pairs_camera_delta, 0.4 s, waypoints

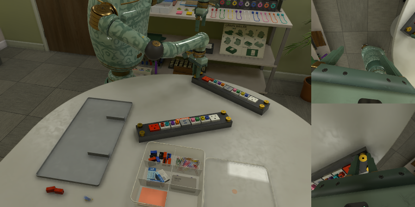R 235 -169 1395, -2 80 61, -51 -53 68, 22. L 283 -488 1521, -1 80 61, -47 53 -71, 110. Base. Camera 763, 1 -80 -61

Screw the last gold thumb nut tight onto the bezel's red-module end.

R: position x=-1 y=+0 z=+0 rotation rx=+0.3 ry=-17.2 rz=-13.5 grip=+15 | L: position x=+0 y=+0 z=+0 | base forward=+0 left=+0 turn_left=+0.0
